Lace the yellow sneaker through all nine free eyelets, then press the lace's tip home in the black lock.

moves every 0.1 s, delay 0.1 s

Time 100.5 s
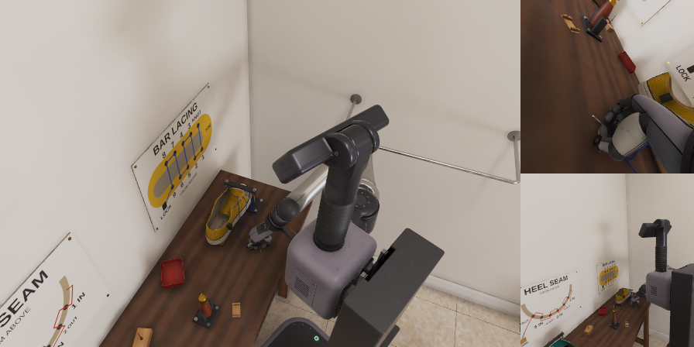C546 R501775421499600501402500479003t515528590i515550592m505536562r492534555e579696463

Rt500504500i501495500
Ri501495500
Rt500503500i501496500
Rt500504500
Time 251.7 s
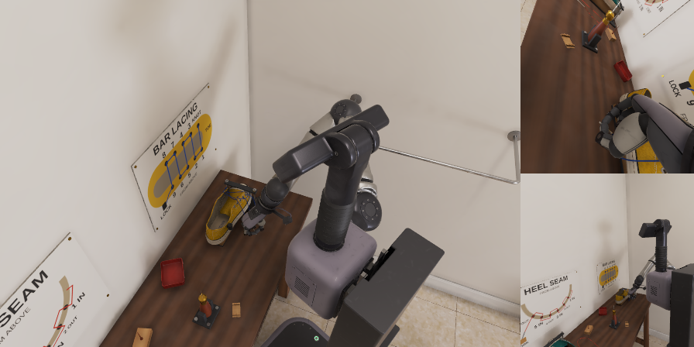C546 R498759424506600504408507460000t514533591i516543592m506538552r492537546e563663460

R504532493496491506500
R505532493
R504530494
R502524496
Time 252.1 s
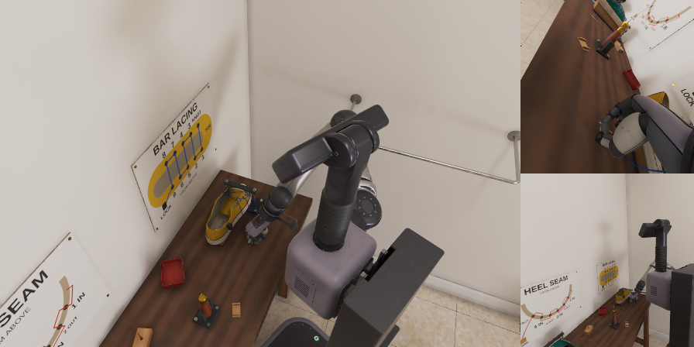C546 R499770422500600500412500453000t514533591i516543592m506538552r492537546e565676463

R501517497500500500500e503522503
R500509498e504513502
hold
Rt500509495i503487489
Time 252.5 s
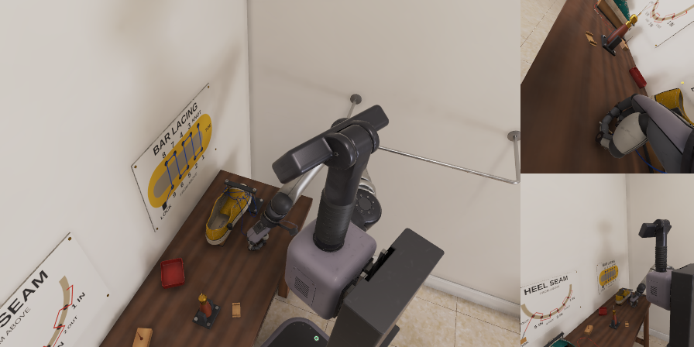C546 R499774421500600500412500453000t514533591i516543592m506538552r492537546e566682464

hold
hold
Rt500505498i501493495
Rt500501500i499500500
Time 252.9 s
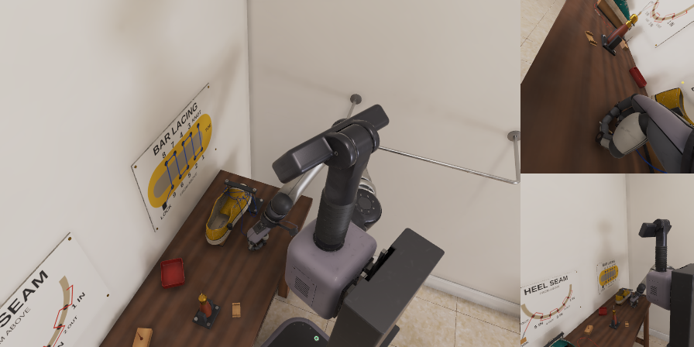C546 R499775421500600500412500453000t515532590i517543592m506538552r492537546e566682464

Rt500498500i500502500
Rt500497500i499503501
Rt500495500i499504500
Rt499490500i498512500m500499504r500499503
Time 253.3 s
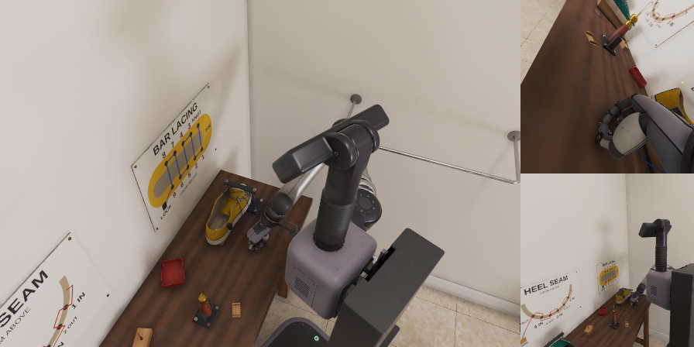C546 R499774421500600500412500453000t515530591i516545592m506538552r492537546e566682464

Rt499490501i497515499m500498506r500499504
Rt500493501m500499507r500499504
Rt500498499m500500506r500499505
Rt500500499i500501500r500499504
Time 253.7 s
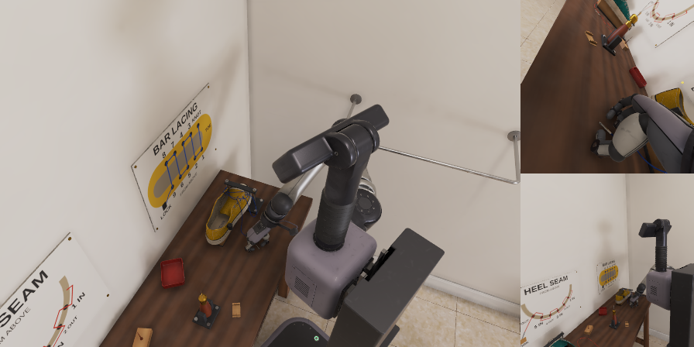C546 R499774421500600500412500453014t514521591i514559591m506536559r492535551e566682464

Ri500499500m500500503r500499504
Ri500498500
Rr500499502
hold
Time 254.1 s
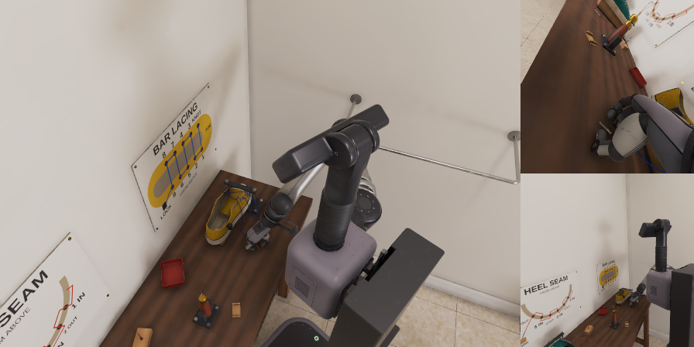C546 R499774421500600500412500453013t514521590i514558591m506536562r492534555e566682464

hold
hold
R499499500
R498498501
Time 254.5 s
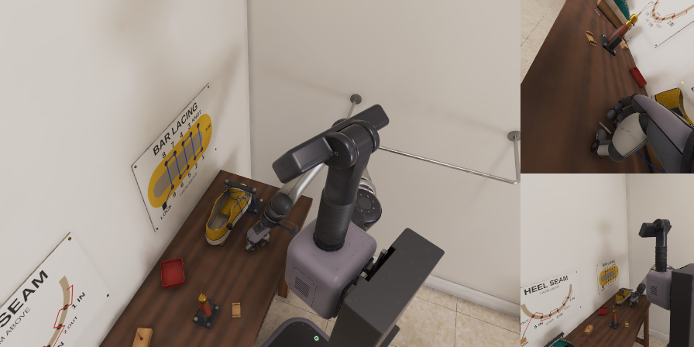C546 R499774421500600500412500453013t514521590i514558591m506536562r492534556e566682464

R496497504
R494498507
R493498509
R493499509e488488498
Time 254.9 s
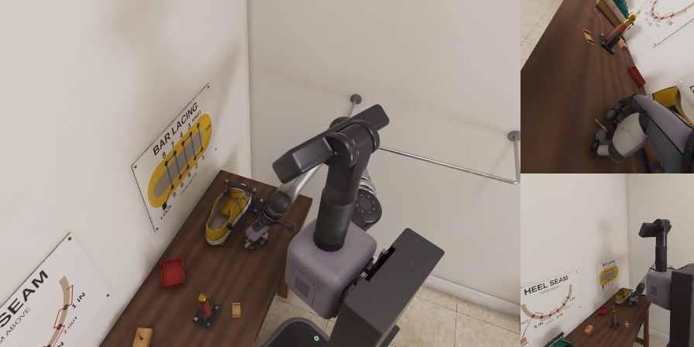C546 R498774423500600500412500453013t514521590i514558591m506536562r492534556e564680464

R495499506e490490498
hold
hold
hold
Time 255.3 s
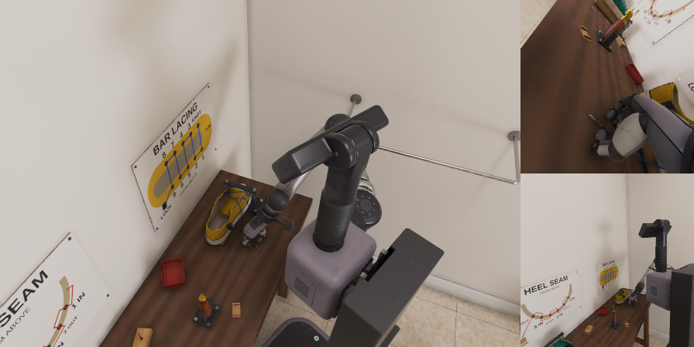C546 R497774425500600500412500453013t514521590i514558591m506536562r492534556e561677464

hold
hold
hold
hold
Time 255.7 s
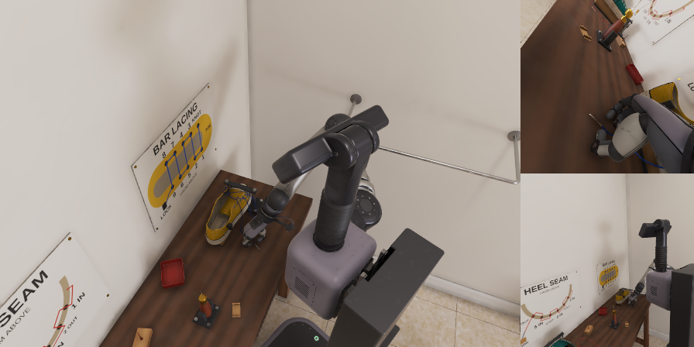C546 R497774425500600500412500453013t514521590i514558591m506536562r492534556e561677464

R500501498500502500500t500502500
R501502497500503500500t501504499i501496499m500500499r500500499
R502502497500504500500t501503500i501497500m499500500r500501500
R502502497500504500500t501503499i501496499r500500499
